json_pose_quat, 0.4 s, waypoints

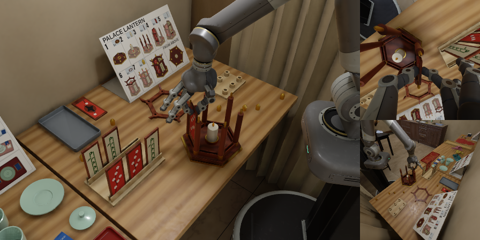R 528 -44 201, 8 4 -100, 90 42 9, 1, tips 0 -14 175, 30 96 176, 0 10 178, -30 101 174. Base. Camera 457 806 969, 10 -71 -69, -99 -16 2
{"arm": {"position": [0.528, -0.044, 0.201], "rotation": [0.026, 0.536, 0.843, 0.039], "gripper": 0.001, "thumb": [0.000, -0.014, 0.175], "index": [0.030, 0.096, 0.176], "middle": [0.000, 0.010, 0.178], "ring": [-0.030, 0.101, 0.174]}, "base": [0.000, 0.000, 0.000]}

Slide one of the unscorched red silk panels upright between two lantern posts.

{"arm": {"position": [0.526, -0.044, 0.183], "rotation": [0.026, 0.534, 0.844, 0.039], "gripper": 0.000, "thumb": [0.000, -0.006, 0.173], "middle": [0.000, 0.000, 0.173]}, "base": [0.000, 0.000, -0.001]}
